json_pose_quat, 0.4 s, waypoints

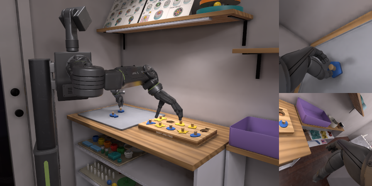R 401 -399 218, 0 1 -100, 85 -52 0, 81, tips 13 -10 103, 18 89 104, 3 90 105, -11 90 102, -24 88 86. L 432 518 58, 0 0 -100, -57 -82 0, 29, tips 12 -19 104, 20 -60 106, 5 -60 105, -8 -34 55, -18 -33 50. Base. Camera -11 -1197 480, 33 93 -18, 94 -34 -1
{"right": {"position": [0.401, -0.399, 0.218], "rotation": [0.002, -0.872, -0.489, -0.002], "gripper": 0.081, "thumb": [0.013, -0.010, 0.103], "index": [0.018, 0.089, 0.104], "middle": [0.003, 0.090, 0.105], "ring": [-0.011, 0.090, 0.102], "little": [-0.024, 0.088, 0.086]}, "left": {"position": [0.432, 0.518, 0.058], "rotation": [0.002, 0.954, -0.299, 0.000], "gripper": 0.029, "thumb": [0.012, -0.019, 0.104], "index": [0.020, -0.060, 0.106], "middle": [0.005, -0.060, 0.105], "ring": [-0.008, -0.034, 0.055], "little": [-0.018, -0.033, 0.050]}, "base": [0.000, 0.000, 0.000]}

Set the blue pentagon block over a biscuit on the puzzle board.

{"left": {"position": [0.432, 0.518, 0.034], "gripper": 0.011, "thumb": [0.012, -0.030, 0.104], "index": [0.020, -0.048, 0.106], "middle": [0.005, -0.049, 0.105], "ring": [-0.009, -0.034, 0.054], "little": [-0.017, -0.033, 0.049]}}
